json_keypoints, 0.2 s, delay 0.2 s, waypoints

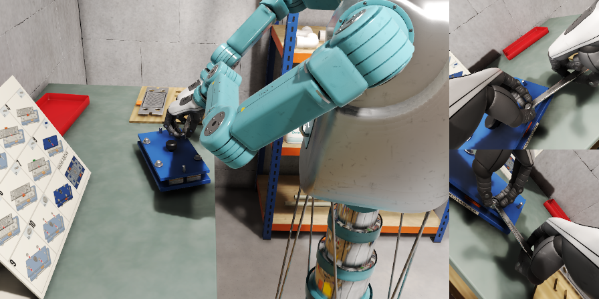R 512 -195 43, 0 0 -100, 85 53 0, 0, tips 18 40 106, 19 50 107, 7 45 63. L 487 -86 70, 7 -20 -98, -98 -19 -3, 14, tips 15 -32 124, 23 -61 125, 6 -61 125. Base. Camera 52 929 635, 26 -84 -49, -95 -32 5
{"right": {"points": [511.6, -195.5, 162.7, 503.5, -200.8, 42.7, 520.4, -190.1, 42.7], "thumb": [17.8, 40.3, 106.0], "index": [19.4, 50.5, 107.1], "middle": [6.8, 45.3, 63.0]}, "left": {"points": [477.8, -62.3, 187.8, 469.9, -89.4, 69.9, 503.2, -82.8, 71.1], "thumb": [15.2, -32.5, 123.6], "index": [23.4, -61.4, 124.7], "middle": [5.9, -61.5, 124.8]}, "base": [0.0, 0.0, 0.000]}

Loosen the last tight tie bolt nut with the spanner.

{"right": {"points": [511.5, -195.5, 166.7, 503.5, -200.9, 46.7, 520.4, -190.0, 46.7], "thumb": [18.0, 47.6, 102.3], "index": [20.3, 44.1, 103.3], "middle": [6.8, 45.4, 63.5]}, "left": {"points": [478.5, -62.2, 191.8, 476.8, -88.1, 74.2, 496.3, -84.1, 74.7], "thumb": [15.2, -39.5, 121.6], "index": [23.4, -57.5, 123.7], "middle": [5.9, -58.4, 123.7]}, "base": [0.1, -0.6, 0.000]}
